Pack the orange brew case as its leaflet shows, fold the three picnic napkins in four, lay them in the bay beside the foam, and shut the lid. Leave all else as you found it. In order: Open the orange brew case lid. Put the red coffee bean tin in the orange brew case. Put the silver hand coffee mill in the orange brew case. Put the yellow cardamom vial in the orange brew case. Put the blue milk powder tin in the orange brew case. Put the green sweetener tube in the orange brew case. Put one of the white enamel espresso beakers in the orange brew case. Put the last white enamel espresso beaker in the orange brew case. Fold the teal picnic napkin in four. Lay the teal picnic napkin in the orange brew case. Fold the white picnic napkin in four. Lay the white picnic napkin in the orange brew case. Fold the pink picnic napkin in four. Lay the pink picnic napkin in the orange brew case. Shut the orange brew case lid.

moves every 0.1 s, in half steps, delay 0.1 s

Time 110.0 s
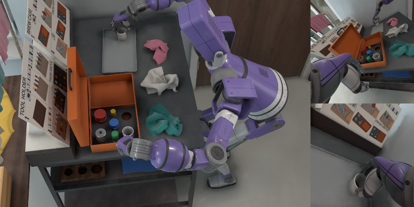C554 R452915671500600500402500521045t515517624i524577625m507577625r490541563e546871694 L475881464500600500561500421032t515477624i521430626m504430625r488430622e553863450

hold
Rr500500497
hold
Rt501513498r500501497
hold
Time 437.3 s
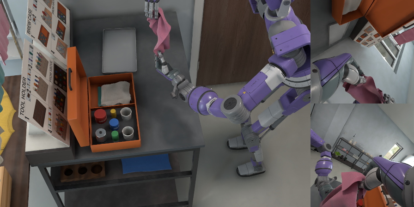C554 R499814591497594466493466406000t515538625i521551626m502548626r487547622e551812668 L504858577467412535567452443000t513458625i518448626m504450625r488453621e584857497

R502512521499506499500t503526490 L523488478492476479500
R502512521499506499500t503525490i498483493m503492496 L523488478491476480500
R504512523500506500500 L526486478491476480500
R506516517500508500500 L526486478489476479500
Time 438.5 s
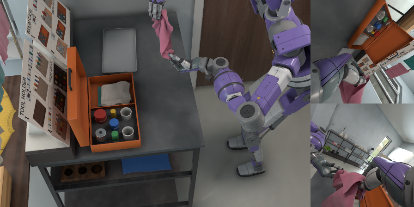C554 R503825600490594467473465410000t513537626i517549625m504549627r487547622e560820686 L516849565415453523544412483000t513459625i518449626m504450625r488453621e590841484

R509520508500512500500 L516476485492484465500
R509522503501512499500 L517476488493484466500
R506522500500512500500 L515474490495484468500
R506522497500512500500 L510474490499488466500
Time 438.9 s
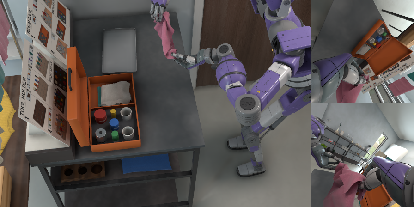C554 R505829601487594468465466413000t513537626i517549625m504549627r487547622e563820689 L520845562404477516522403492000t513459625i518449626m504450625r488453621e585830485

R506520500500512500500 L503474491505492466500
R507520498500512500500 L498474493507494466500
R506522497500512500500 L498476493509494464500
R506522497500510500500 L500476494510496466500
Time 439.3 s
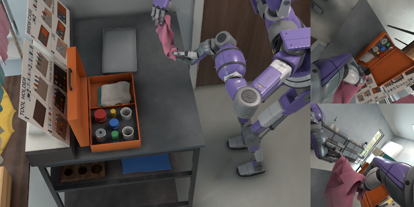C554 R506834601484594470458466416000t513537626i517549625m504549627r487547622e565821692 L520840560401500510499400491000t513459625i518449626m504450625r488453621e584821486

R504522498500510500500 L500476494509496467500
R507522498500512500500 L500476494507496466500
R506520497500512500500 L498476493507496466500
R505522494500512500500 L498476493509496467500
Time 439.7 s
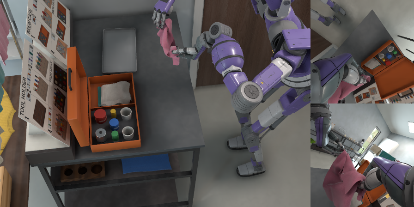C554 R507838600482594471451466420000t513537626i517549625m504549627r487547622e566822694 L521836559403524508475404484000t513459625i518449626m504450625r488453621e583815488

R505526491500512500500 L498476493510494466500
R505528489500512500500 L496480496509494467500
R505528489500512500500e500500500 L490482499510494469500
R504528487500512500500 L487484499509494470500
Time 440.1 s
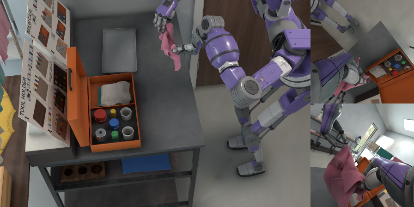C554 R508844599479594472444466425000t513537626i517549625m504549627r487547622e566823694 L520832558411545507454414477000t513459625i518449626m504450625r488453621e580812491

R505526489500512500500 L487484499509492470500
R507528487500512500500 L487484499510492469500
R504524490500510500500 L487484499512494470500
R503516491500506500500 L489484498510494471500
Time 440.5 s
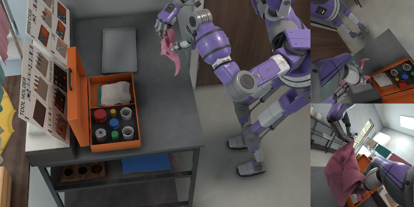C554 R509849596477594474438466430000t513537626i517549625m504549627r487547622e566825693 L518830558423564507438429468000t514459625i518449626m504450625r488453621e576809496

L489486498509494473500e487482523
L493492499505496483500e491490516
Le499494504
L500502500500498500500
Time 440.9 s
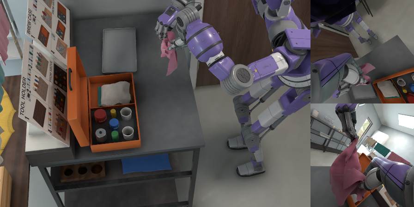C554 R509851595477594475437466431000t513537626i517549625m504549627r487547622e565826693 L517828557434574509428441462000t514459625i518449626m504450625r488453621e574808499

hold
L500502500
hold
hold
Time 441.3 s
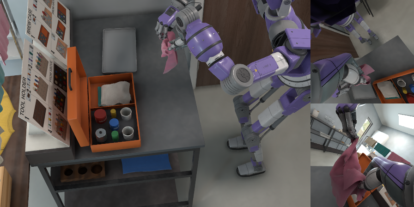C554 R509851595477594475437466431000t513537626i517549625m504549627r487547622e565825693 L517828557434574508429441462000t514459625i518449626m504450625r488453621e574807499

hold
hold
hold
hold
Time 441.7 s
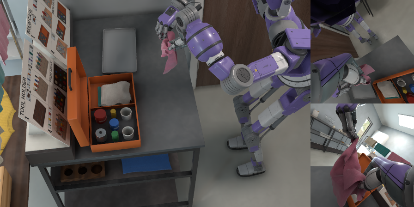C554 R509851595477594475437466431000t513537626i517549625m504549627r487547622e565825693 L517828557433574508429441462000t514459625i518449626m504450625r488453621e574807499

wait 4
Rt504520492i502490496m500496496r500504501
Rt503503497i503504500m500512500r499515501
Rt502487499i502521501m500522499r499523501
Rt501481499i503523500m501523499r500523499
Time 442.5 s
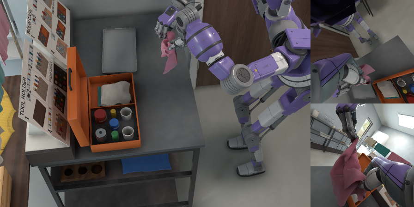C554 R509851595477594475437466431000t514538624i519552625m503554626r487556623e565825693 L517828557433574508429441462000t514459625i518449626m504450625r488453621e574807499

Rt500480501i502521500r501514499
Rt500490500i501510499r501507499
Rt500497500i500503500
Rm500501500
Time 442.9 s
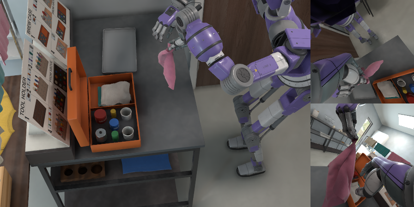C554 R509851595477594475437466431040t515518624i521575625m504574625r488574622e565825693 L517828557433574508429441462000t514459625i518449626m504450625r488453621e574807499

Rt500501500
hold
hold
hold
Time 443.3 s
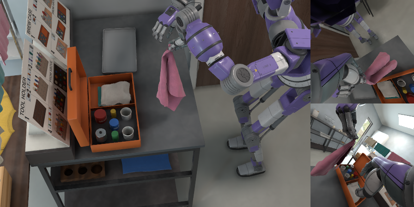C554 R509851595477594475437466431040t515519624i521575626m504574625r488575622e565825693 L517828557433574508429441462000t514459625i518449626m504450625r488453621e574807499

R500498511497506497500
R501496525494512495500
R501494537493514493500
R501494540491514492500t500501500i500498500m500499500r500499500
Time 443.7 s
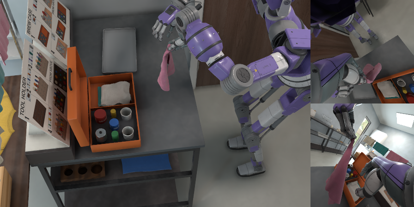C554 R509850599478594474432465435040t515519624i521575626m504574625r488575622e568825695 L517828557433574509429441462000t514459625i518449626m504450625r488453621e574807499

R501502540488516489500t500503500r500497500
R501512540484516485500t500501500m499500500r500499500
R503520541481516482500t500503500i500497500m500499500r500498500
R501522542481516479500t501510498i500493498m500497499
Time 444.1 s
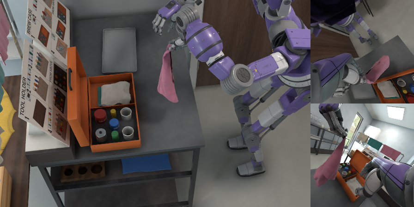C554 R510851607483593467423466446037t515521624i521573626m504574625r488573622e575827701 L517828557433574509429441462000t514459625i518449626m504450625r488453621e574807499

R501522542481514479500t499500500i500500499m500499500r500499500
R501522542480514481500t500498500i500502500m500499500
R501522542481516482500
R503522541481516482500
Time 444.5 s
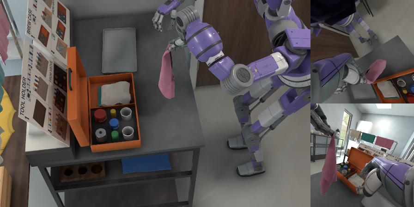C554 R510856615491589455413471460034t515523624i521572625m504572625r488572622e582828706 L517828557433574509429441462000t514459625i518449626m504450625r488453621e574807499

R502516530485512486500
R500508514
hold
hold
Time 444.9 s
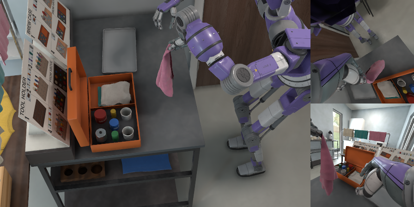C554 R511858620495585448409475468035t515522624i521572625m504572625r488572622e586829708 L517828557433574508429441462000t514459625i518449626m504450625r488453621e574807499

hold
hold
hold
hold
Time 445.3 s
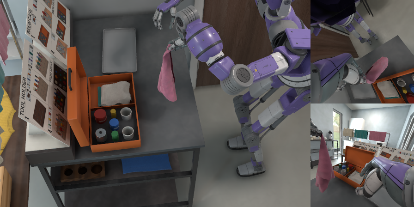C554 R511858620495586448409475468035t515522624i521572625m504572625r488572622e586829708 L517828557433574508429441462000t514459625i518449626m504450625r488453621e574807499

hold
hold
hold
hold
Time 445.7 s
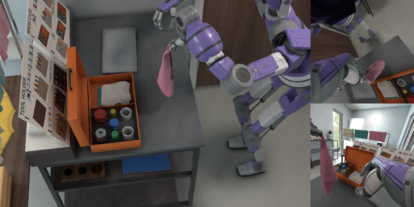C554 R511858620495586448409475468035t515522624i521572625m504572625r488572622e586829708 L517828557433574508429441462000t514459625i518449626m504450625r488453621e574807499

hold
hold
hold
hold
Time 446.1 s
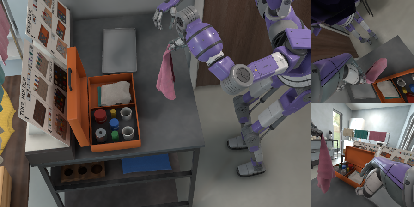C554 R511858620495586448409475468035t515522624i521572625m504572625r488572622e586829708 L517828557433574508429441462000t514459625i518449626m504450625r488453621e574807499

hold
hold
hold
hold
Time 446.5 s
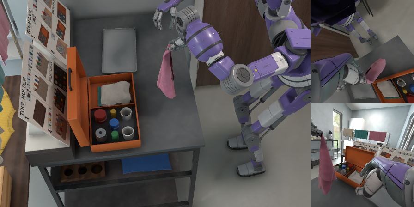C554 R511858620495586448409475468035t515522624i521572625m504572625r488572622e586829708 L517828557433574508429441462000t514459625i518449626m504450625r488453621e574807499

hold
hold
hold
hold
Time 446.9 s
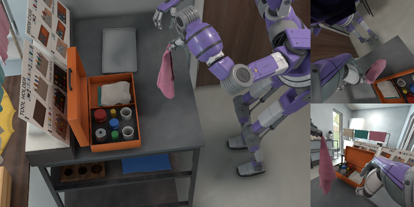C554 R511858620495586448409475468035t515522624i521572625m504572625r488572622e586829708 L517828557433574508429441462000t514459625i518449626m504450625r488453621e574807499

hold
hold
hold
hold
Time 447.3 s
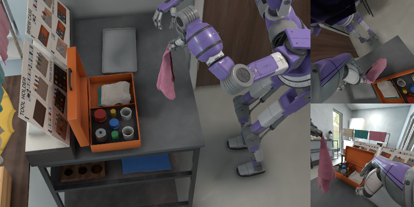C554 R511858620495586448409475468035t515522624i521572625m504572625r488572622e586829708 L517828557433574508429441462000t514459625i518449626m504450625r488453621e574807499

hold
hold
hold
hold
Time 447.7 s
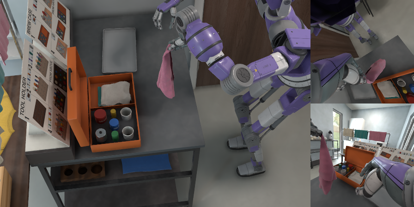C554 R511858620495586448409475468035t515522624i521572625m504572625r488572622e586829708 L517828557433574508429441462000t514459625i518449626m504450625r488453621e574807499

hold
hold
hold
hold
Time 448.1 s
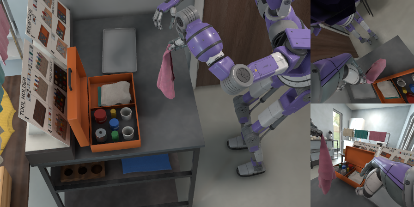C554 R511858620495586448409475468035t515522624i521572625m504572625r488572622e586829708 L517828557433574508429441462000t514459625i518449626m504450625r488453621e574807499

hold
hold
hold
hold
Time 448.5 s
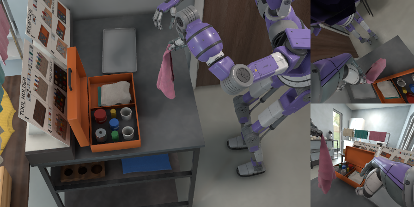C554 R511858620495586448409475468035t515522624i521572625m504572625r488572622e586829708 L517828557433574508429441462000t514459625i518449626m504450625r488453621e574807499

hold
hold
hold
R501506499494502497500i500499500r500499500 L501500501504492493500
R504512496489506495500t500502500r500498500 L501498501508482486500
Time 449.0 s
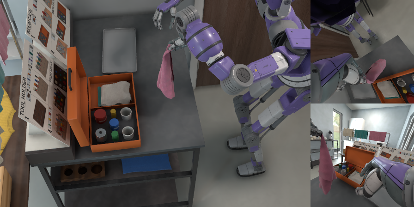C554 R511858620495585448409475468035t515522624i521572625m504572625r488572622e586829708 L517828557434574508429441461000t514459625i518449626m504450625r488453621e574807499

R504518493487508493500t500508499i500496499m500498500 L503498503511476480500
R504518493487508493500t500501500i500499500m500501500 L503498503511474480500
R504516493487508493500t500507499i500496500m500498500 L502500504509476481500
R503516494486508495500t500498501i500500501 L502500504511476483500
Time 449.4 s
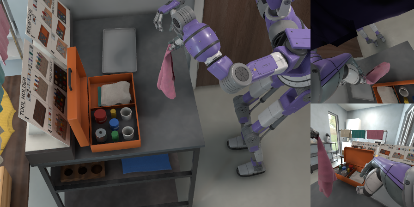C554 R512862618496580440406477476029t515526624i521570625m504571625r488570622e587830709 L518828558444583503430455444000t514459625i518449626m504450625r488453621e573807501

R503516494486508495500t500504500i500499500m500499500 L504498504511476483500
R504516493487510493500t500497500i500501500m500499500 L503498503511476483500
R504516493487510493500t500498500 L503498503509476481500
R504516493486508495500 L501500501509476481500
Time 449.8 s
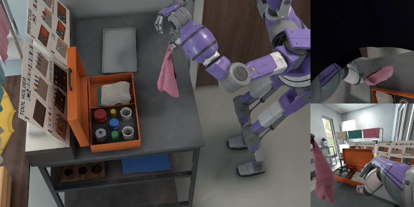C554 R512864617495575434404479484027t515527624i521569625m504570625r488570622e588832709 L519828558454589501436467431000t514459625i518449626m504450625r488453621e572808502

R504516493486508495500 L503498503511476483500
R504516493486508495500 L503498503512476481500
R504516493487508493500 L503498503512476481500
R505516494489508495500e501506501 L501500501509476481500
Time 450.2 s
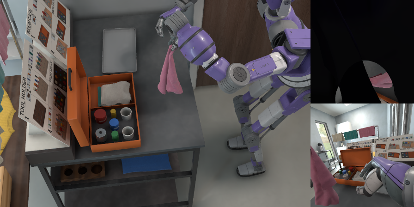C554 R513867615494568427402482491029t515525624i521569625m504569625r488570622e589835709 L520828559466594501445481418000t514459625i518449626m504450625r488453621e572809502

R504516493487508496500 L501500501509476481500e505500494
R504516493486508495500 L501500501511476483500
R504516493487508493500 L501496501511476483500
R504520493487508493500 L501504501509476481500
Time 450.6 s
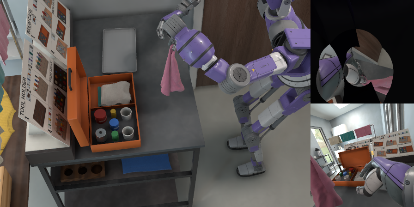C554 R514870613492561421401485499029t515525624i521569625m504569625r488570622e589837709 L521828559478598503459494409000t514459625i518449626m504450625r488453621e572810501

R503514494486508495500 L501498501509476481500
R505516494486508495500 L504500501511476483500
R504518493487508493500 L504500501511476483500
R505518491487508493500 L503500500511476483500
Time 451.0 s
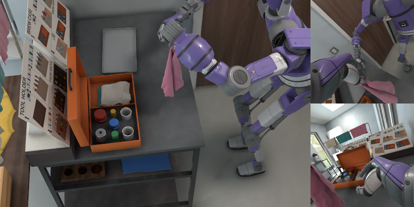C554 R515873612490553416401489505029t515525624i521569625m504569625r488570622e591843708 L522828560490599507475505403000t514459625i518449626m504450625r488453621e573812499

R504516493486510495500 L501498501511476483500
R504516493486510495500 L501500501509476481500
R504516493486508495500 L501500501509476481500
R504516493489508495500 L503502500509476481500
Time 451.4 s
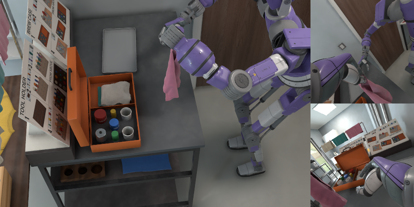C554 R515877610486545412401495513029t515525624i521569625m504569625r488570622e593850707 L523828560501599514493514401000t514459625i518449626m504450625r488453621e575814497

R505518491487508493500 L503502500512476481500
R504516493486508495500 L503500500511476483500e516504480
R501510496 L503500500507486490500
hold
